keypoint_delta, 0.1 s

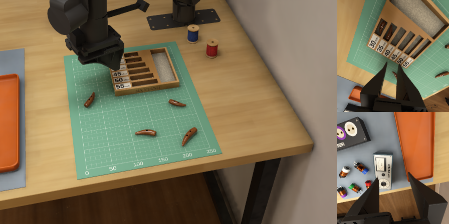R -452 569 584, 0 100 2, 99 0 17, 75. L -118 628 783, -6 100 -1, 58 3 -82, 28. Camera 684, 1 71 71, 100 -1 0

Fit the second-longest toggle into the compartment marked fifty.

L474500466514500508496501491
